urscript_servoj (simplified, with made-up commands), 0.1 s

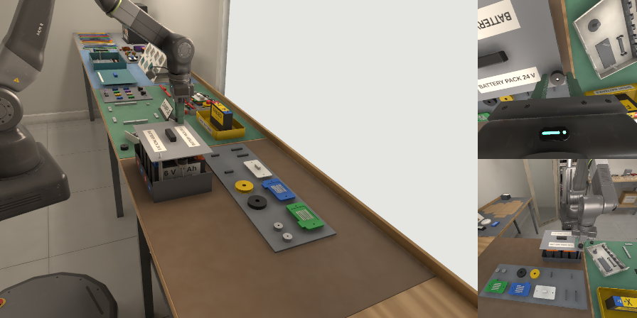R joints 5 37 88 0 55 17, 541 -109 1001, 0 0 -100, 39 92 0, 37. Torso joints 519. Base. Camera -27 -1010 1433, 60 64 -48, 75 -66 8
servoj([0.0918, 0.6494, 1.5299, 0.0022, 0.9584, 0.3044])
rq_move(169)
set_torso([0.519])
set_base([0.000, 0.000, 0.0000])

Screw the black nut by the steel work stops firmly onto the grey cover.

servoj([0.0911, 0.6507, 1.5262, 0.0036, 0.9632, -0.2278])
